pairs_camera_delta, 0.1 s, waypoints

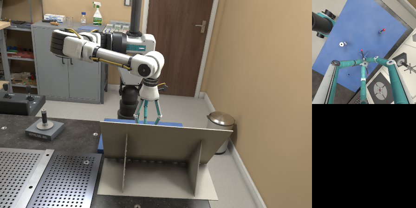R -45 101 1104, -11 89 45, 15 46 -88, 14, tips 0 -10 197, 14 5 199, -14 5 199. Base. Camera 680, 11 -89 -45

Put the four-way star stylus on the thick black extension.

position x=-27 y=-63 z=-28 rotation rx=-1.4 ry=+11.1 rz=+5.9 grip=-14 thumb thumb_x=+0 thumb_y=+4 thumb_z=-1 index index_x=-12 index_y=-5 index_z=-4 middle middle_x=+13 middle_y=-5 middle_z=-4 | base forward=+0 left=+0 turn_left=+0.0
